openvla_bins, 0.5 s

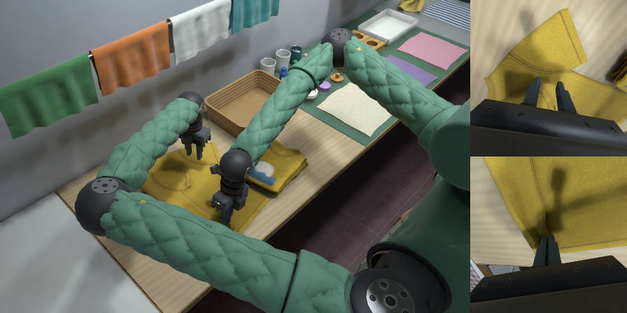R -27 188 1202, -14 79 60, 63 -39 67, 2. L -138 -9 1366, -1 70 71, 89 34 -32, 30. Base. Camera 1027, 2 -70 -71

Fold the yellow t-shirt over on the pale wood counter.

111 124 98 139 135 121 1 128 128 128 128 128 128 70 128 128 128
